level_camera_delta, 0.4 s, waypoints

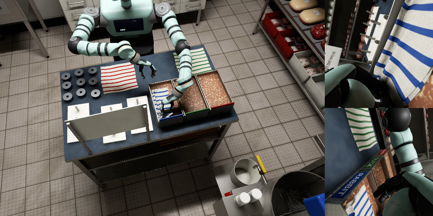R -78 1067 826, 13 88 -47, 97 -1 25, 36, tips 13 15 104, 18 63 106, 3 63 105. L 34 1153 644, 6 90 -43, 97 6 25, 16, tips 13 -25 105, 18 -55 106, 3 -54 105. Base. Camera 2075, 0 87 50, 100 0 0

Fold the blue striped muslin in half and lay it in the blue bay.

R500500500500500501499t500500500i500500500m500500500 L508503501500500499502t500500500i500499499m500500500 B500500500
